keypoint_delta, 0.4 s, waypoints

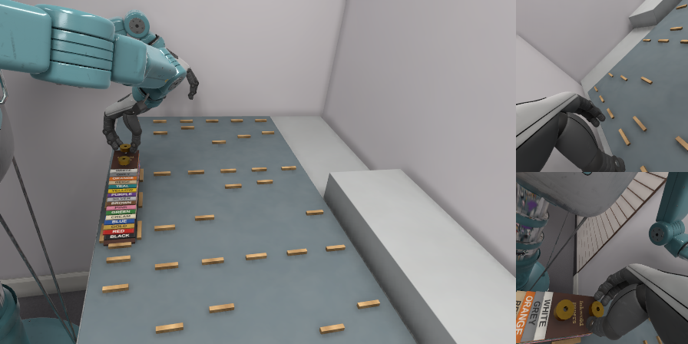R -269 426 756, 0 100 0, -92 0 38, 28, tips 15 25 124, 23 68 125, 6 69 125. L -206 408 1069, 0 100 0, -97 0 -24, 66, tips 15 -7 124, 21 -87 126, 4 -87 125. Base. Camera 512, 5 52 85, 99 -10 0

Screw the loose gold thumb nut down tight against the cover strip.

R500500500492500502510500496t500504500i500496500m500495500 L500500500504500501496500499t500500500i500500500m500500500 B500500500
